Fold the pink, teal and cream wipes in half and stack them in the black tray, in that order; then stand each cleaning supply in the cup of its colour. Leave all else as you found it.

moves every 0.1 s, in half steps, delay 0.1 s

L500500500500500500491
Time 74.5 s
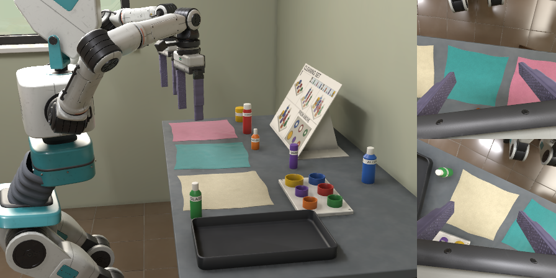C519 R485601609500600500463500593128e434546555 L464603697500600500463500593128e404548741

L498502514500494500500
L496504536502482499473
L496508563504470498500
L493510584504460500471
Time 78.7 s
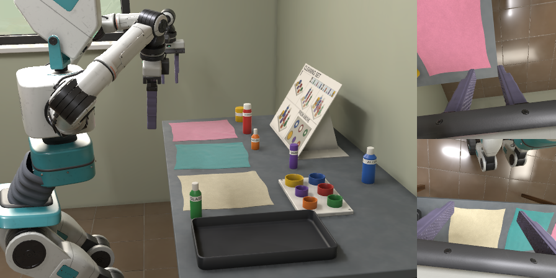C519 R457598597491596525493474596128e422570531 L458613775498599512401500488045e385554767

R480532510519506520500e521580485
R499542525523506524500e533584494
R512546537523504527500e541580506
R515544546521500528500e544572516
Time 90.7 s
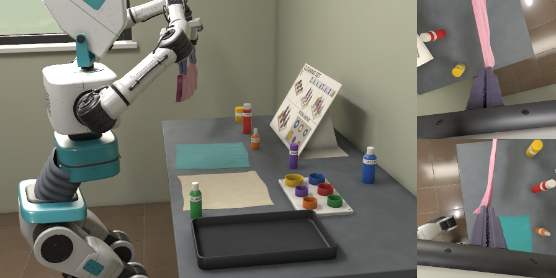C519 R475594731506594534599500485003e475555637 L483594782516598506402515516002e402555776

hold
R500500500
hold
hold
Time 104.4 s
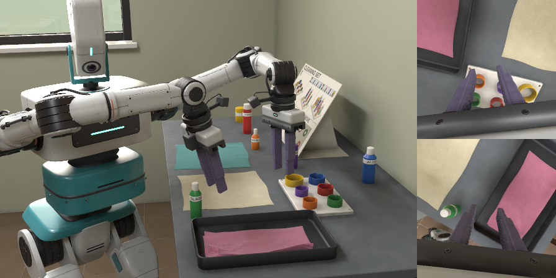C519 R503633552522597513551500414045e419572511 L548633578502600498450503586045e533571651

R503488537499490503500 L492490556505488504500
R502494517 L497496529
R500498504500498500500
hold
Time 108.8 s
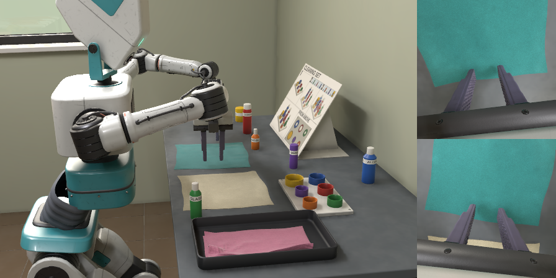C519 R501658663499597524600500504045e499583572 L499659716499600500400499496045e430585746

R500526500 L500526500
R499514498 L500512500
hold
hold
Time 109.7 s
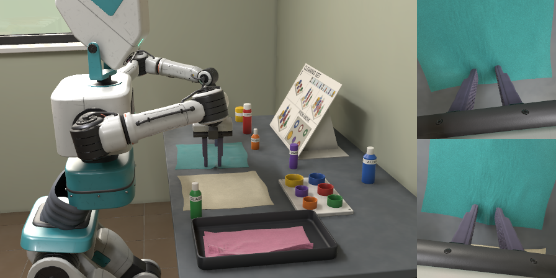C519 R501662664499597525600500504035e499586573 L498663716500600500400500496031e430587746

R502504504500500500490 L500504496500500500490
R501504506500500500490 L500504496500500500490
R501504506500500500490 L500504496498500501490
R502504504500500500490
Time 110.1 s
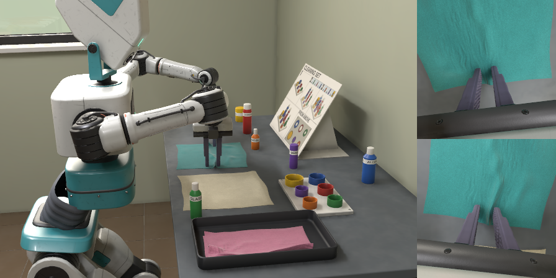C519 R501662664499597524600500504025e499586573 L499663716500600501400500496013e430587746

R502504504500500500490 L498504496498500501494
R501504506500500500490 L498504496500500500494
R500504504500500500491 L498504496
R502504504502500499492
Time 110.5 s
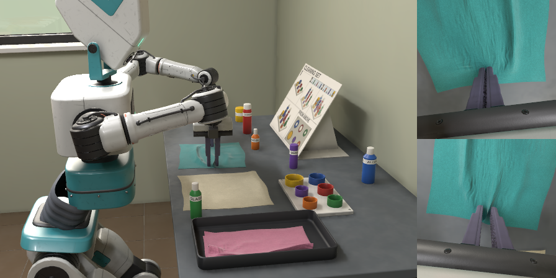C519 R501662665499597524600500504008e499586574 L499663715501600501400501495003e431587746

hold
R500504500500500500495
hold
hold
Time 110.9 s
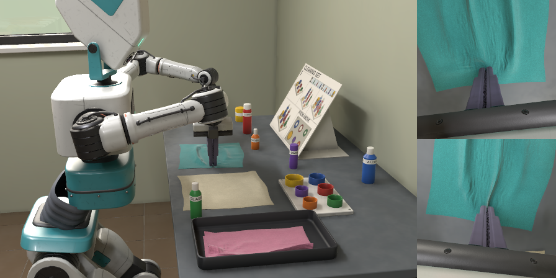C519 R501662665499597524600500504002e499586574 L499663715501600501400501495003e431587746

hold
R500480500 L499480498
R500454500 L499454498
R500428500 L500428500
R499416498 L500416500
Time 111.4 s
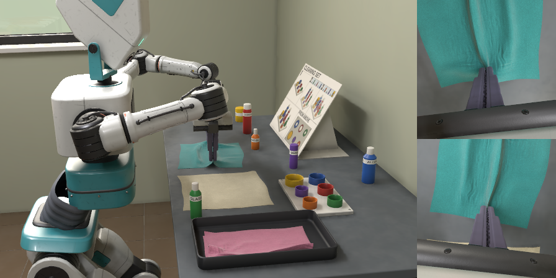C519 R501655665499597524600500504002e499584574 L499656715500600500400500495003e430586746

R500414496498502501500 L503414496500502500500
R504418491498504501500 L512418489499504498500e511468490
R512430471500512500500 L534428469499512494500e525460483
R520442452498522501500 L556440451498522487500e540462477
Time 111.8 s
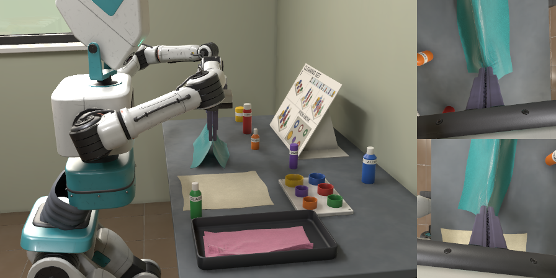C519 R501637663500597524600500502002e497575573 L501637713502600500400502498003e431581744

R526452440498526501500 L571452437498526483500e545466475
R526460437498528501500 L576460432497528481500e548468471
R525464435496530502500 L576462430497528481500
R526462437496530500500 L577462427497528481500
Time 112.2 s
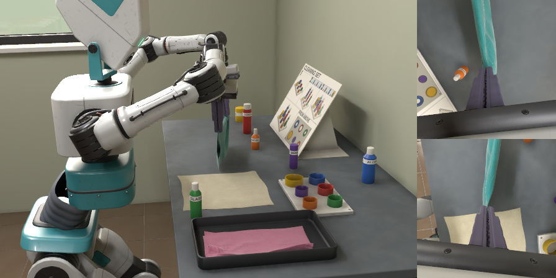C519 R507626650504597523598500481002e496568561 L516627699514599496403514518003e441572739

R527462439496528500500 L577464427494530480500
R527464439496528502500 L576462428493530481500
R528464441496528502500e486476460 L576462428493528481500
R527464443496528502500e485476465 L574462424491528482500
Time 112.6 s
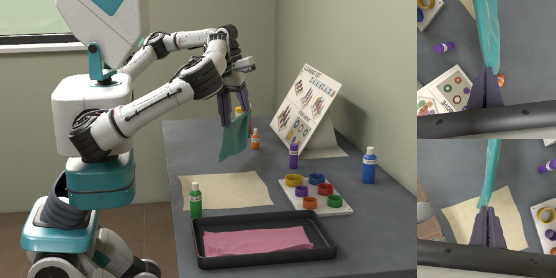C519 R513618636508598519592500460002e495563551 L533618682525596488412528539002e452568731

R528464445496528502500e486480469 L573462423491528482500
R529464447496528502500 L574464424491526482500
R528466450496528502500 L570464426490526485500
R526468453498526501500 L563466430490526485500e543498451
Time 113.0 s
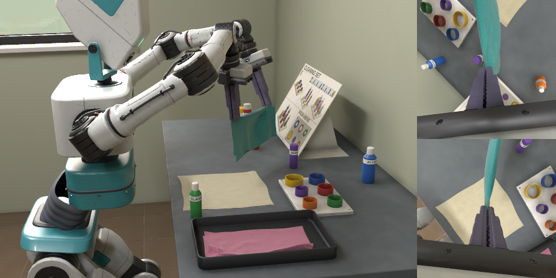C519 R519610624511598515581500441002e492558544 L549610665533591475426541553002e463567720

R521474462498520501500 L551472445491520487500
R514480475498514501500 L535482462495512491500
R507490487497508499500 L520490481497506495500
hold
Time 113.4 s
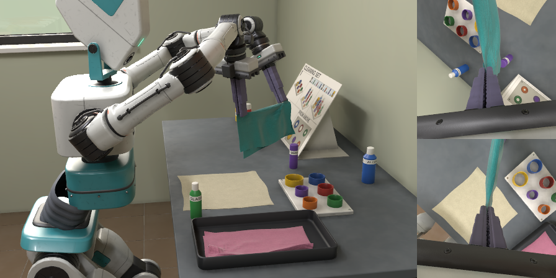C519 R523604617512598513572500430002e490556540 L559605654535587466437549561002e471567711

hold
hold
hold
hold
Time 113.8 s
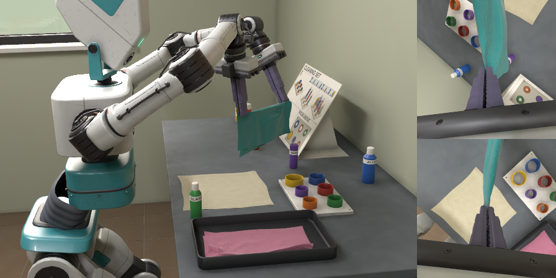C519 R523604617513598512572500430002e489555540 L559604653536587465438550560003e471567710

hold
hold
hold
hold
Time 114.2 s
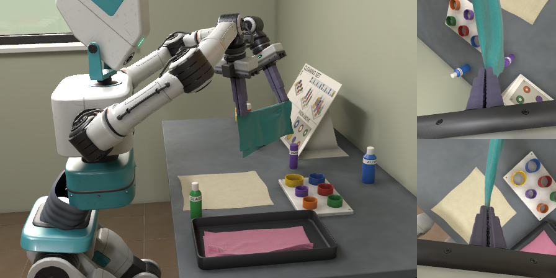C519 R523604617513598512572500430002e489556540 L559604654536587465438550560003e471567711

B500500496
B500500487
B500500476
L501500497 B500500464
